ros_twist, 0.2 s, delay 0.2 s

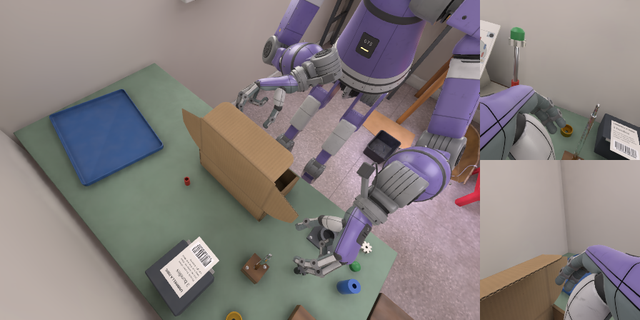R 453 -71 218, 69 14 -72, 42 -87 24, 62, tips 15 10 124, 24 86 125, 7 86 125, -10 40 66. L 609 219 186, 43 -56 -71, -79 -61 0, 54, tips 15 -12 124, 24 -81 125, 7 -81 126, -10 -40 66. Base. Camera 818 166 686, -44 -30 -85, -70 71 11

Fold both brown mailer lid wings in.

right_twist: {linear: {x: 0.057, y: -0.211, z: 0.016}, angular: {x: 0.21, y: 0.68, z: 0.10}}
right_gripper: {position: 0.054}
right_thumb: {thumb_x: 0.000, thumb_y: -0.024, thumb_z: 0.000}
right_index: {index_x: 0.005, index_y: -0.009, index_z: -0.005}
right_middle: {middle_x: 0.000, middle_y: -0.007, middle_z: 0.000}
right_ring: {ring_x: 0.000, ring_y: -0.002, ring_z: 0.008}
left_twist: {linear: {x: 0.000, y: 0.000, z: 0.000}, angular: {x: 0.00, y: 0.00, z: 0.00}}
left_gripper: {position: 0.054}
left_thumb: {thumb_x: 0.000, thumb_y: 0.000, thumb_z: 0.000}
left_index: {index_x: 0.000, index_y: 0.000, index_z: 0.000}
left_middle: {middle_x: 0.000, middle_y: 0.000, middle_z: 0.000}
left_ring: {ring_x: 0.000, ring_y: 0.000, ring_z: 0.000}
cmd_vel: {linear: {x: 0.000, y: 0.000}, angular: {z: 0.00}}
